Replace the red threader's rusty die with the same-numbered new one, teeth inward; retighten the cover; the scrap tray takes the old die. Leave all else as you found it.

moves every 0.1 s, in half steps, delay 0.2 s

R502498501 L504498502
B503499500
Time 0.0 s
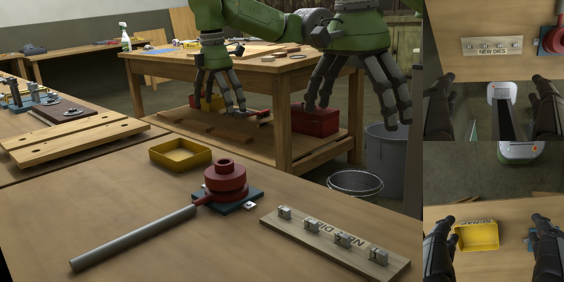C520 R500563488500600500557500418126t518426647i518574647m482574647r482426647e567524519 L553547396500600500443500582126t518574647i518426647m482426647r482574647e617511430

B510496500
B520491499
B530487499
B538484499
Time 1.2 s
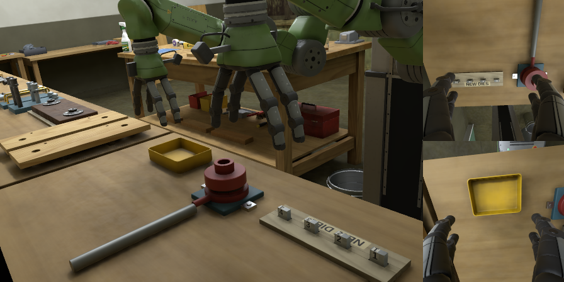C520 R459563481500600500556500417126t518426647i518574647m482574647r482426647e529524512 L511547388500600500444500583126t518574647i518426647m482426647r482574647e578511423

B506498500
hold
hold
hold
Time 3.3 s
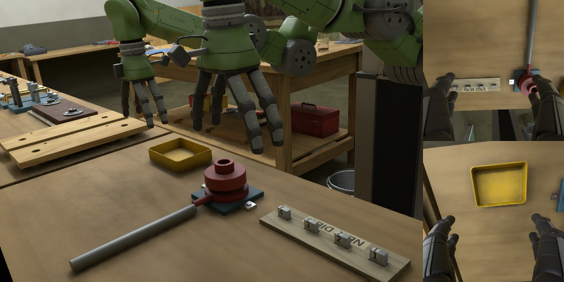C520 R453563480500600500556500417126t518426647i518574647m482574647r482426647e521523510 L505547387500600500444500583126t518574647i518426647m482426647r482574647e570511421

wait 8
R502496501 L504496502
R502486501e496488498 L504486502e496488498
R504472502e496474498 L502472501e496474498
R504458502e496462498 L502460501e495462497
R504450500e496454498 L504450500e496454498
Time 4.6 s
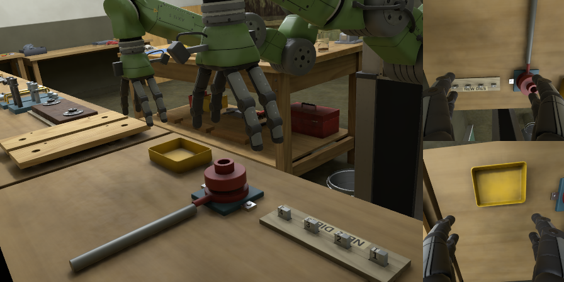C520 R453561480500600500556500417126t518426647i518574647m482574647r482426647e521522510 L505545387500600500444500583126t518574647i518426647m482426647r482574647e570510421

R503446499e495450497 L504446500e496450498
R502450501e495452497 L504450502e496452498
R504454502e496454498 L504454502e496456498
R504452502e496454498 L502454501e496456498
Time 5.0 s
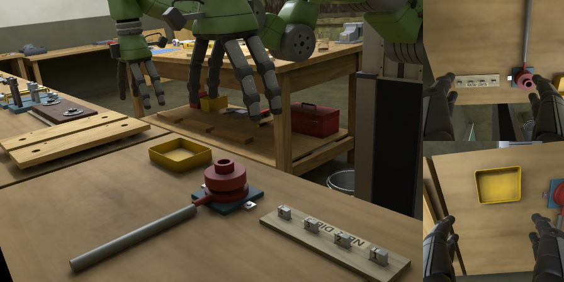C520 R453550480500600500556500417126t518426647i518574647m482574647r482426647e521512510 L505534387500600500444500583126t518574647i518426647m482426647r482574647e570500421

R502452501e496456498 L503454499e495456497
R502454501e496456498 L504454500e496456498
R504456502e496456498 L504454502e496456498
R504456500e496458498 L504456502e496458498
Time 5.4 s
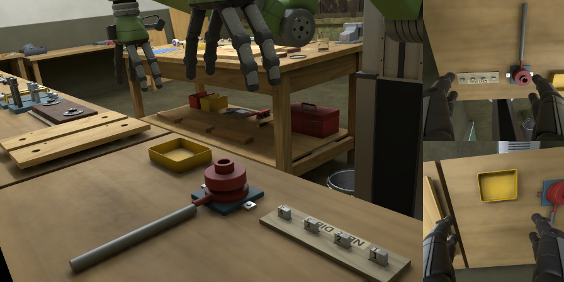C520 R453541480500600500556500417126t518426647i518574647m482574647r482426647e521502510 L505525387500600500444500583126t518574647i518426647m482426647r482574647e570490421

R503460499e496462498 L504460502e496462498
R502468501e496468498 L504470502e496470498
R502482501e498480499 L502484501e497482496
Re496494498 Le495496497
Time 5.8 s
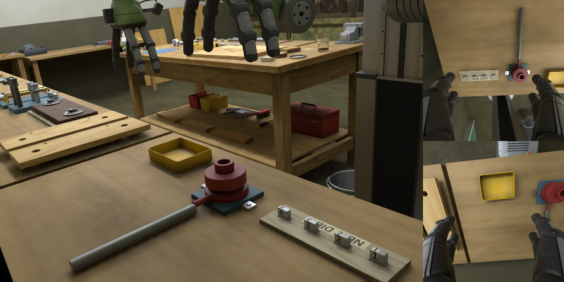C520 R453532480500600500556500417126t518426647i518574647m482574647r482426647e521493510 L505516387500600500444500583126t518574647i518426647m482426647r482574647e570481421

Re497500496 L503498499e496500498
Le496500498
hold
Lt500499500i500501500m500501500r500499500
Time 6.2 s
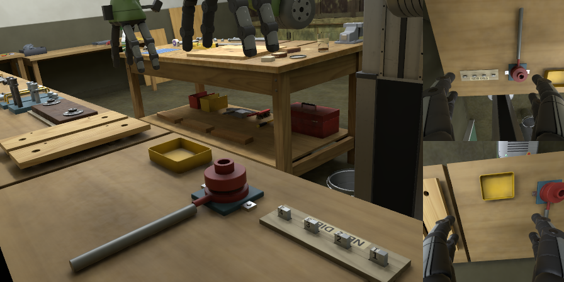C520 R453531480500600500556500417126t518426647i518574647m482574647r482426647e521491510 L505515387500600500444500583126t518574647i518426647m482426647r482574647e570479421

R511502494500506500500t500506500i500494500m500494500r500506500 L511506501500492500500t500494500i500506500m500506500r500494500
R524512482500514500500t500512500i500489500m500489500r500511500e506528492 L523520498500480500500t500488500i500512500m500512500r500488500e501508498
R539526463500526500500t500511500i500489500m500489500r500511500 L538540494500462500500t500489500i500512500m500512500r500488500
R555538449500538500500t500509499i500489499m500489499r500511499 L551560491499444502500t500491500i500511500m500511500r500489500
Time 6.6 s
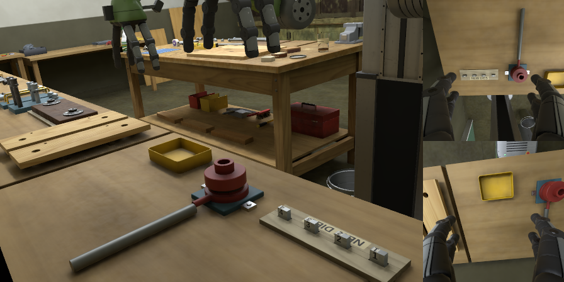C520 R454532479500600500553500415125t518430647i518570647m482570647r482430647e522491510 L506516387500600500440500580124t518570647i518430647m482430647r482570647e570479421

R566546438500546500500t500506500i500496500m500496500r500504500 L563576488500432500500t500494500i500511500m500511500r500489500
R573548430500550500500i500496500m500496500r500504500 L573584486500422500500t500495500i500511500m500511500r500489500
R573552428500552500500t500501501i500491501m500491501r500510501e534548479 L575590487500418500500t500495500i500511500m500511500r500489500e525554503
R572552428500552500500t500516502i500467499m500467499r500534499 L575592487501416498500t500493500i500511500m500511500r500489500
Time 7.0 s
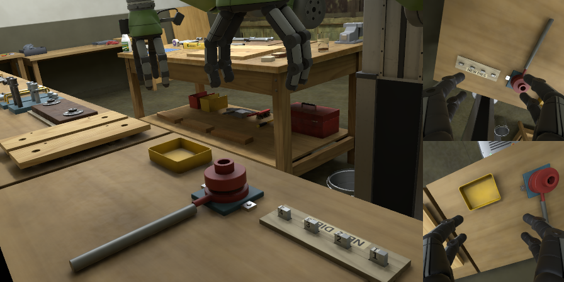C520 R466540468500600500527500404101t518442647i518559647m482559647r482441647e527501507 L517530385500600500412500547098t518558647i518445647m482445647r482555647e578492423

R571552429498552499500t500501500i500500499m500500499r500499500 L572592487500416500500t500492500i500511500m500511500r500489500
R573554430498554499500t500498499r500491499 L573594490500416500500t500491500i500512500m500512500r500488500
R570552431498554499500e532528480 L567584489501422498500t500491500i500512500m500512500r500488500
R571554429498554499500e518500491 L561574489501430498500t500491500i500512500m500512500r500488500e538558513
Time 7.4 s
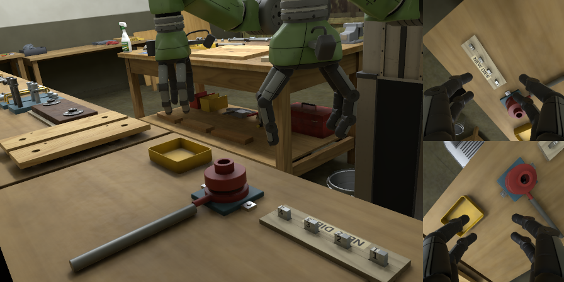C520 R481552452500600500488500401079t518449648i518544647m482544647r482456648e534513502 L533550381499600500401499487076t518550647i518458647m482458647r482542647e591508426

R569550433498550499500i500503500m500503500 L547556493500446500500t500492500i500512500m500512500r500488500
R564544439499546502500 L533540496498462499500t500490500i500513500m500512500r500488500
R548534454497536501500 L519522498498478499500t500488500i500506500m500506500r500494500
R533524467498526499500 Lt500488500i500506500m500506500r500494500
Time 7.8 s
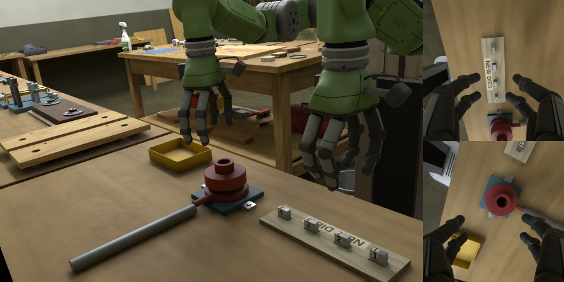C520 R496563437500600501452501412098t518443647i518557646m482557646r482444647e541517497 L545565379499600500418500443052t518539647i518471647m482471647r482529647e600522429

R519514483498516499500 L501500503t500487500i500504500m500504500r500496500
Lt500495498i500510497m500510497r500490497
Lt500482493i500528488m500528488r500472488
R501496503 Lt500498500i500502500m500502500r500498500
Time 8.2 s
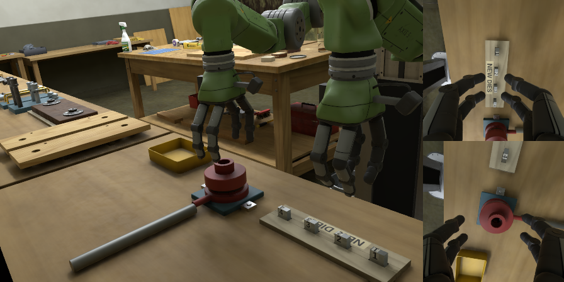C520 R502569430500600501437500422098t518443647i518557646m482557646r482444647e543522494 L546567379500600500421500438029t518524647i518479647m482479647r482521647e601525430

Lt500489497i500511496m500511496r500489496
Lt500505504i500485506m500487505r500513505
L501498503t500504502
R500498504
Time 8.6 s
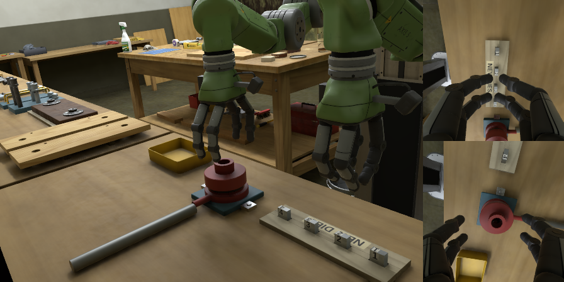C520 R502568430500600500437500422098t518443647i518557646m482557646r482444647e543522494 L546567379500600500421500438009t518516645i518491643m482490644r482510644e601524430

L501496503
Li500498500
R501498503 L503498504m500499500r500501500
hold
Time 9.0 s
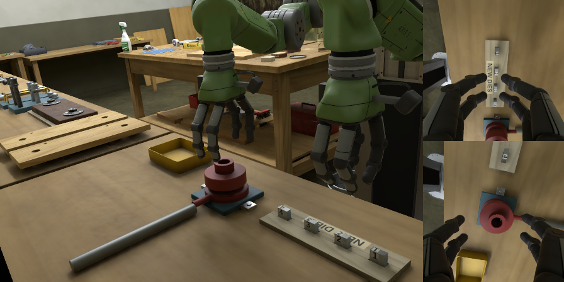C520 R502568430500600500437500422098t518443647i518557646m482557646r482444647e543522494 L546566379500600500421500438023t518520647i518481647m482481646r482519646e601524430

R500502500500502500500t500503500i500498500m500498500r500501500 L501498503
R496518500500514500500t500502500
R493536501500524500500
R491550500500526500500r500501500
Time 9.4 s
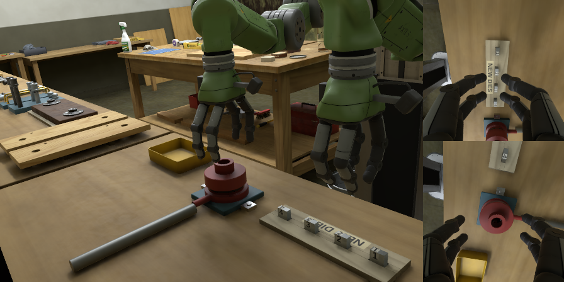C520 R502569430500600500436500423096t518444647i518556646m482556646r482444647e543522494 L546566379500600500421500438024t518520647i518480647m482480647r482520646e601524430

R494556499499522502500t500502500i500497500m500497500r500503500
R497552501497514501500t500504501i500492501m500492501r500508501
R499540502498506499500t500516500i500475500m500475500r500524500
R501520503t500502500i500495500m500495500r500505500
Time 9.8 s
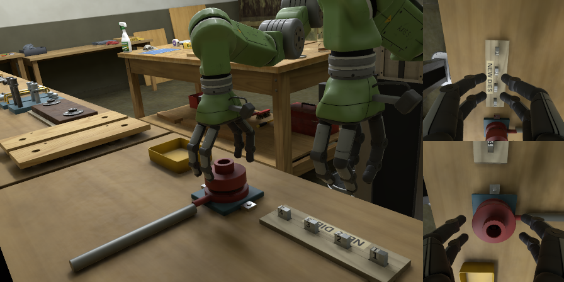C520 R500580430500600500424500435092t518446647i518554646m482554646r482446647e542527493 L546566379500600500421500438024t518520647i518480647m482480647r482520646e601524430

R501504503t500497499i500506499m500506499r500495499
Rt500493499i500509499m500509499r500492499
Rt500499500i500501500m500501500r500499500
Rt500507500i500499500m500499500r500500499
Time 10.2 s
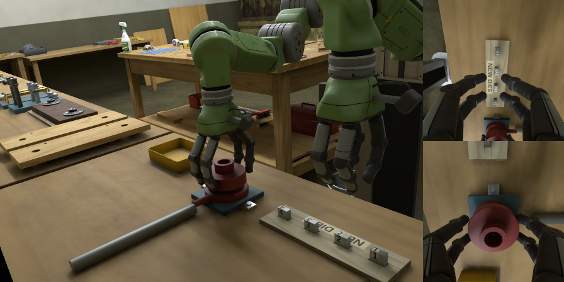C520 R500584430500600500423500436084t518449647i518549647m482549647r482451647e542530494 L546566379500600500421500438024t518520647i518480647m482480647r482520646e601524430

Rt500514500i500499500m500499500r500501500
Rt500508499i500491500m500491500r500509500
Rt500519497i500470496m500470496r500530497
Rt500534492i500449486m500449486r500551487
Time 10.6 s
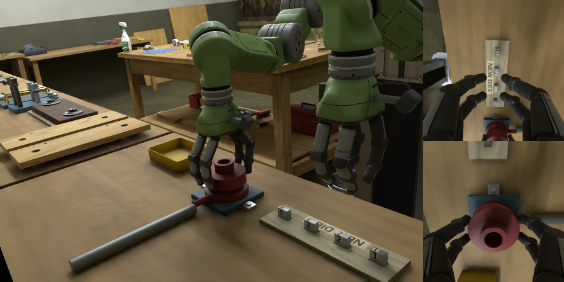C520 R500584430500600500423500436079t518455647i518550647m482550647r482450646e543530494 L546566379500600500421500438024t518520647i518480647m482480647r482520646e601524430

Rt500544486i500440476m500440476r500558477
hold
Ri500442477m500442477
hold
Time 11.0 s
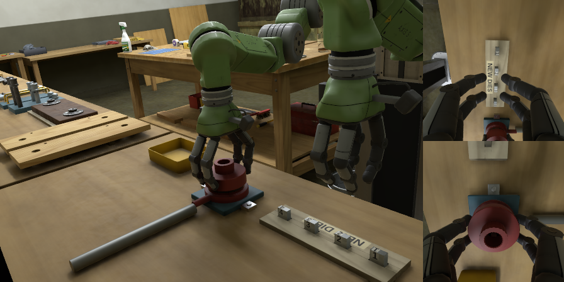C520 R500584430500600500423500436071t519457646i518544646m482544646r482457646e542530494 L546566379500600500421500438024t518520647i518480647m482480647r482520646e601524430

hold
R501496503499452502500
R501496503499402502500
R501496503500382500500
R500496500500380500500e498478499 Le498502499
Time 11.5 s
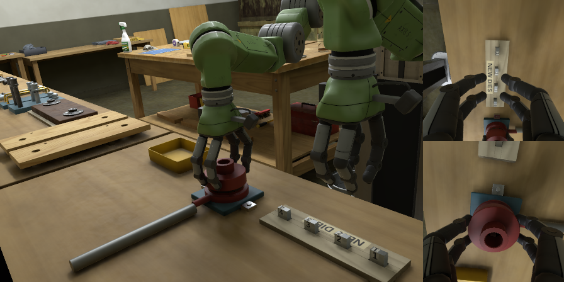C520 R500584430500600500441500420070t519458646i518544646m482544646r482457646e543530494 L546566379500600500421500438024t518520647i518480647m482480647r482520646e601524430

R502496501499380502500
R502496501499380502500
R502496501500380500500
R502496501500380500500
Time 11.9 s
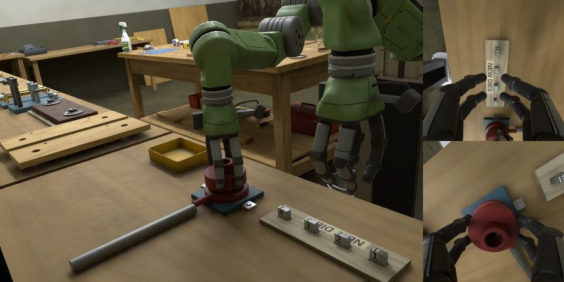C520 R500584430500600500525500403070t520458646i518544646m482544646r482457646e543526494 L546566379500600500421500438024t518520647i518480647m482480647r482520646e601524430

R502496501500380500500
R502496501500380500500
R502496501500382500500
R502496501500382500500
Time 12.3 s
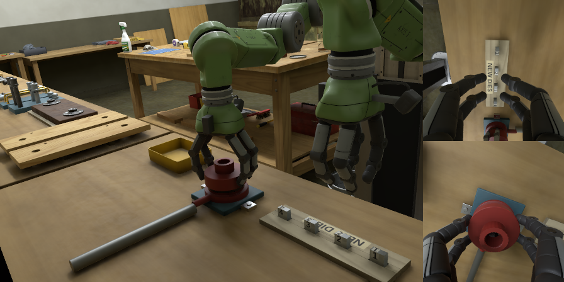C520 R500584430500600500591500459070t520458646i518544646m482544646r482457646e543524494 L546566379500600500421500438024t518520647i518480647m482480647r482520646e601525430

R504496502500380500500
R504496502500380500500
R504496502500380500500
R503496504500380500500
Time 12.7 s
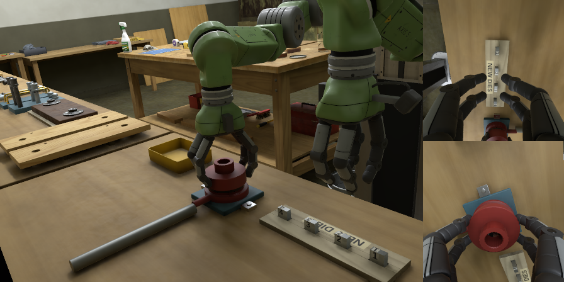C520 R500584430500600500589500545070t520458646i518544646m482544646r482457646e543521494 L546566379500600500421500438024t518520647i518480647m482480647r482520646e601525430

R503496504500380500500
R503498504500382500500
R501498503500382500500
R501496503500380500500
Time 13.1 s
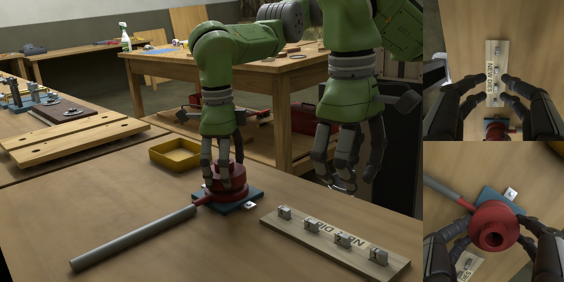C520 R500584429500600500520500598070t520458646i518544646m482544646r482457646e543518494 L546566379500600500421500438024t518520647i518480647m482480647r482520646e601525430

R501498503500380500500
R501498503500380500500e499504497
R501498503500382500500
R501496503500392500500t499533492i501454486m501453486r501545486
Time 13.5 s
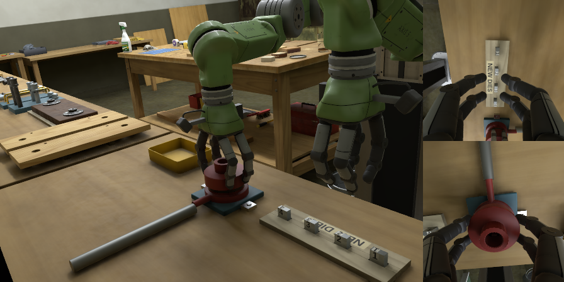C520 R500584429500600500437500577070t520458646i518544646m482544646r482457646e543515494 L546566379500600500421500438024t518520647i518480647m482480647r482520646e601525430

R501498503500432500500t500511499i500483499m500483499r500516499
R501498503500472500500t500499500i500500501m500500501r500500501
Rt500499500i500501500m500501500r500499500
Rt500499500i500501500m500501500r500499500
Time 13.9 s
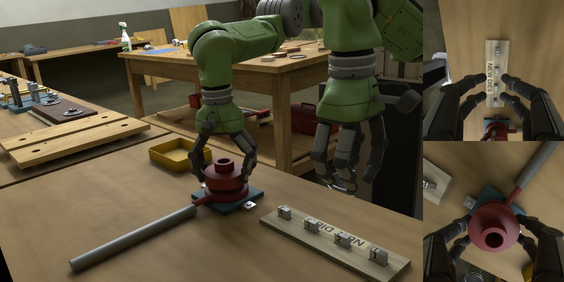C520 R500584430500600500403500525072t520457646i518545647m482545647r482456647e543514494 L546566379500600500421500438024t518520647i518480647m482480647r482520646e601525430

Rt500499500i500501500m500502500r500499500
Rt500494500i500504500m500505500r500496500
Rt499493500i500506500m500506500r500494500
R501498503499530502500t499495500m500503499
R501498503499574502500t499499501i500501500r500498500
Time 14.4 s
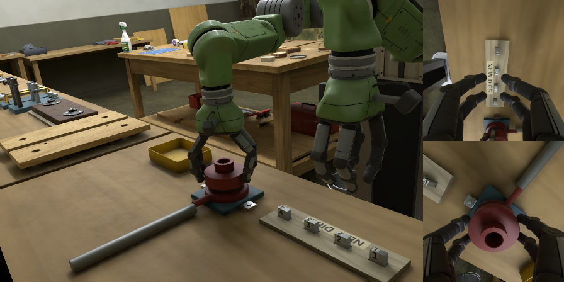C520 R500584430500600500403500523081t520452646i518549647m482549647r482452647e543514494 L546566379500600500421500438024t518520647i518480647m482480647r482520646e601525430

R501500503500604500500m500499500
R501500503500612500500t500501500
R501498503500612500500
R502498501500612500500
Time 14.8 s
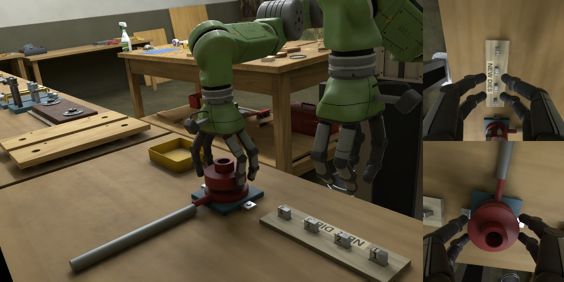C520 R500584430500600500424500565087t519449647i518551647m482551646r482449647e543517494 L546566379500600500421500438024t518520647i518480647m482480647r482520646e601525430

R502498501498614499500
R501498503498614499500
R500500504500614500500
R501498503500612500500
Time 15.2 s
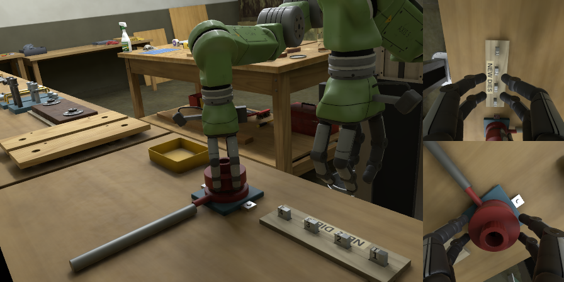C520 R500584429500600500508500600086t519449646i518551647m482551647r482449647e543520494 L546566379500600500421500438024t518520647i518480647m482480647r482520646e601525430

R502498501500612500500
R502500501500612500500e497506496
R501500503500612500500
R501498503500612500500
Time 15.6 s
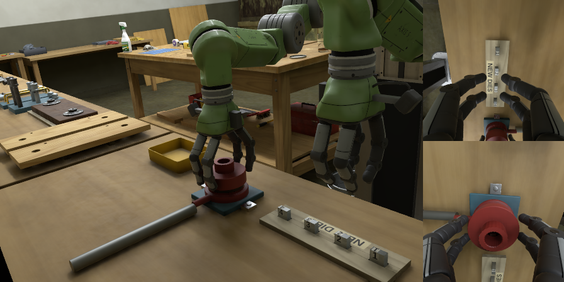C520 R500584430500600500573500569086t519449646i518551647m482551647r482449647e543524494 L546566379500600500421500438024t518520647i518480647m482480647r482520646e601525430

R501498503500614500500
R501498503500614500500
R501500503500612500500
R502498501498612499500
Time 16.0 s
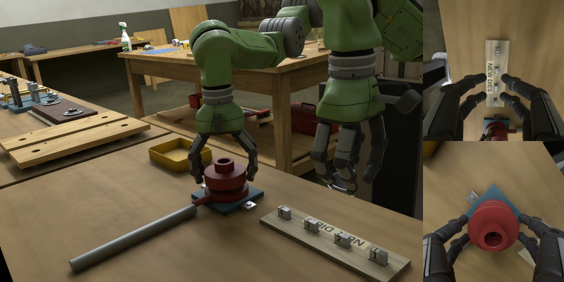C520 R500584430499600500600501491086t519449646i518551647m482551647r482449647e543527494 L546566379500600500421500438024t518520647i518480647m482480647r482520646e601525430

R502498501498612499500
R501498503500614500500
R501500503500614500500
R501498503500612500500r500499500
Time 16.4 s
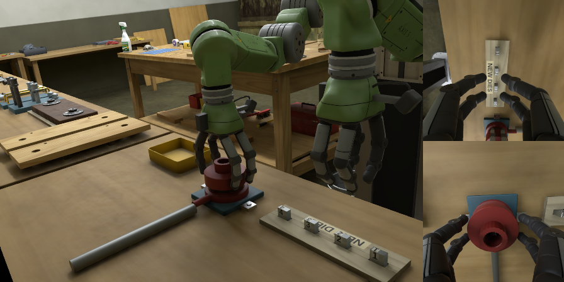C520 R500584430500600500551500414086t519449646i518551647m482551647r482449647e543530494 L546566379500600500421500438024t518520647i518480647m482480647r482520646e601525430

R501498503500582500500t500505500i500494500m500494500r500505500
R501498503498538499500t500511500i500489500m500488500r500511500
Rt500511500i500489500m500488500
R501500503500500500500t500508500i500495500m500500499r500504500
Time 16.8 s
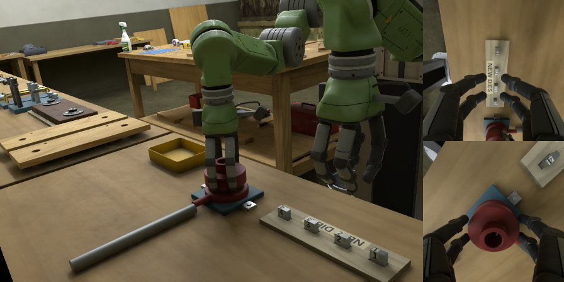C520 R500584430500600500485500401081t519452646i518548647m482548647r482451647e543533494 L546566379500600500421500438024t518520647i518480647m482480647r482520646e601525430

Rt500505500i500486499m500485499r500514499
Rt500523496i500461490m500460490r500538491
Rt500539489i500441476m500440476r500558477
Rt499542487i500439473m500439473r500561473
R501498503500470500500i500441473
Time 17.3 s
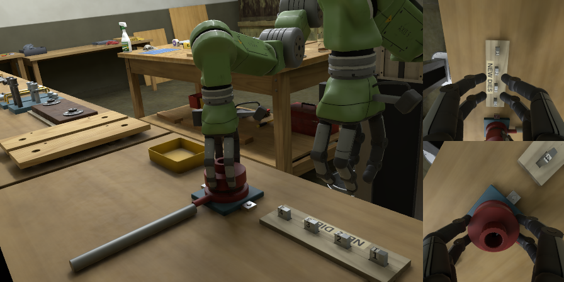C520 R500584430500600500484500401071t519456647i518543647m482544646r482456647e542533494 L546566379500600500421500438024t518520647i518480647m482480647r482520646e601525430

R501498503500422500500i500441474
R501498503500392500500t499541487
R501498503500384500500
R501498503500384500500
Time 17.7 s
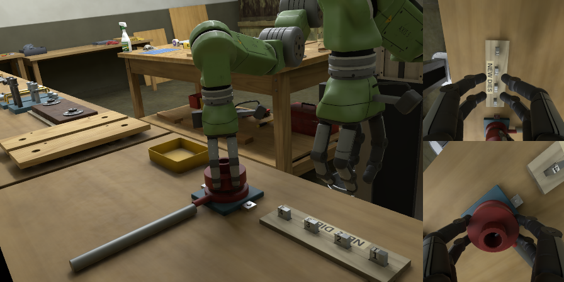C520 R500584430500600500511500401069t519457646i518542646m482543646r482457647e542532494 L546566379500600500421500438024t518520647i518480647m482480647r482520646e601525430

R501498503500382500500
R501498503500382500500
R501498503500382500500i500442474m500441474r500559474
R501498503500384500500
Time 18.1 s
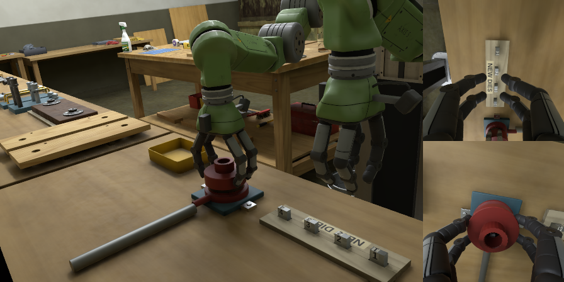C520 R500584430500600500583500444069t519457646i518542646m482543646r482457647e543529494 L546566379500600500421500438024t518520647i518480647m482480647r482520646e601525430

R502498501500382500500
R502498501500384500500
R502498501498384499500
R502498501498382499500
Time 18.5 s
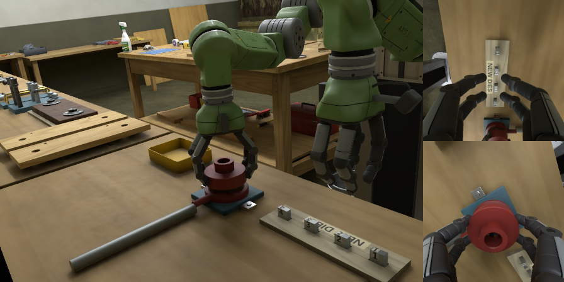C520 R500584430500600500596500528069t519457646i518542646m482543646r482457647e543527494 L546566379500600500421500438024t518520647i518480647m482480647r482520646e601525430

R502498501500382500500t499540488i500442475m500442475r500559475
R502498501500384500500
R502498501500382500500
R502498501500382500500
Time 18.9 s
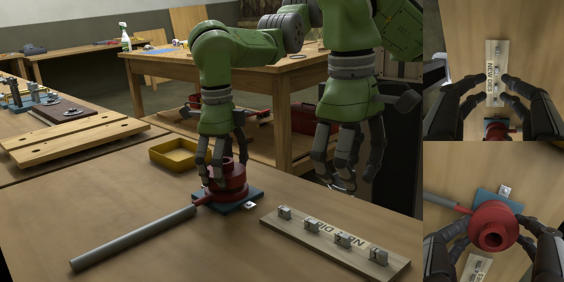C520 R500584430500600500540500592069t519457646i518542646m482543646r482457647e543524494 L546566379500600500421500438024t518520647i518480647m482480647r482520646e601525430

R502498501500384500500
R504498502500384500500
R504498502500384500500
R503498504500384500500
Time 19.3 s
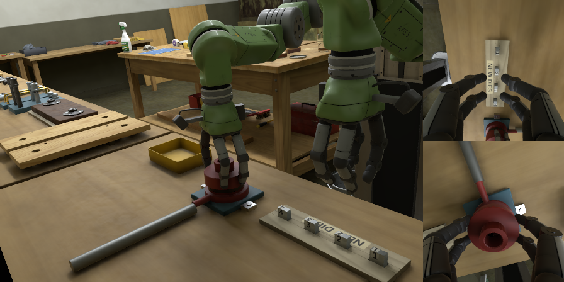C520 R500584430500600500455500589069t519457646i518542646m482543646r482457647e543521494 L546566379500600500421500438024t518520647i518480647m482480647r482520646e601525430

R503498504500386500500t499538489i500444477m500444477r500556477
R503498504500414500500t499519497i500471494m500470494r500530494e497478496 Le498502499
R501498503500458500500t500499500i500500501m500500501r500500501
Ri500501500m500501500r500499500
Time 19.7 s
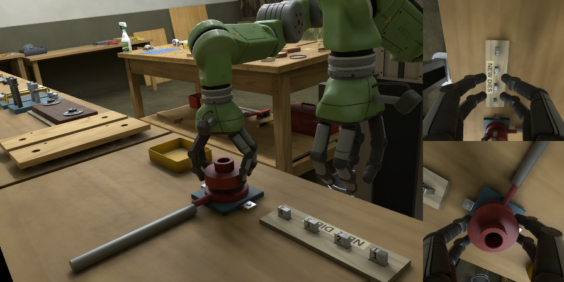C520 R500583430500600500403500524069t519457646i518542646m482543646r482457647e543518494 L546566379500600500421500438024t518520647i518480647m482480647r482520646e601525430

Rt500499500i500501500m500501500r500499500
R501500503500500500500t500499500i500501500m500501500r500499500
Rt500497500i500502500m500502500r500498500
Rt499493500i500506500m500506500r500494500
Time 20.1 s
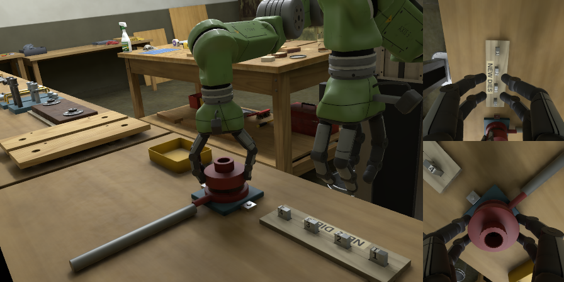C520 R500583430500600500400500505075t519455646i518546647m482546646r482454647e543516494 L546566379500600500421500438024t518520647i518480647m482480647r482520646e601525430

R501498503500518500500t499494500i500506500
R501498503500564500500t499497500i500504500m500503500r500497500
R502498501500602500500i500501500
R501498503500616500500t500501500
R501498503499618502500
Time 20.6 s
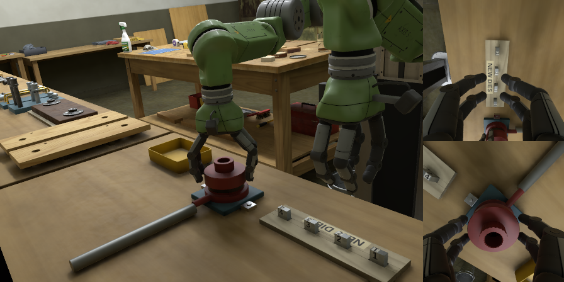C520 R500583430500600500403500526087t519449646i518551647m482551647r482449647e543516494 L546566379500600500421500438024t518520647i518480647m482480647r482520646e601525429

R501500503500618500500
R501500503500618500500
R501498503500616500500
R504500502500618500500
